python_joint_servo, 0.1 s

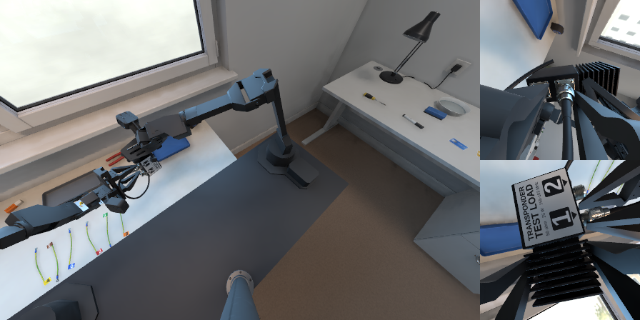R joints 65 21 83 -27 42 65, 354 24 248, 51 40 -76, -34 91 25, 60. L joints 47 7 133 142 40 118, 316 71 225, 30 -92 -27, 14 -24 96, 31. Camera -154 -44 752, 41 -34 -85, -64 -77 0
right.servo_j([1.139, 0.370, 1.453, -0.463, 0.724, 1.128])
right.gripper.move(0.060)
left.servo_j([0.828, 0.127, 2.321, 2.470, 0.697, 2.056])
left.gripper.move(0.031)

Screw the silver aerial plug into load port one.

right.gripper.move(0.050)
left.servo_j([0.825, 0.127, 2.321, 2.469, 0.698, 2.095])
